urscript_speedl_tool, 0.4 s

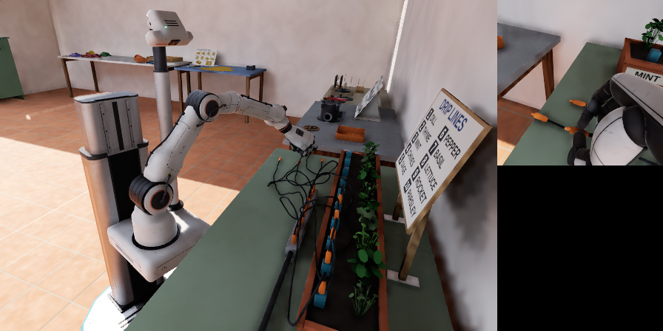R 302 579 1402, 17 89 43, 93 0 -36, 0, tips 25 53 154, 26 80 156, 9 64 90, -14 61 80, -31 59 73. Base. Camera 1420, 1 43 90, 100 -3 0

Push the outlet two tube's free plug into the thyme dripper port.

speedl(in_tool([0.026, 0.018, -0.137, 0.02, -0.13, -0.06]), a=5)
rq_move(255)
set_thumb([0.000, 0.000, 0.000])
set_index([0.000, 0.000, 0.000])
set_middle([0.000, 0.000, 0.000])
set_ring([0.000, 0.000, 0.000])
set_little([0.000, 0.000, 0.000])
set_base([0.000, 0.000, 0.000])
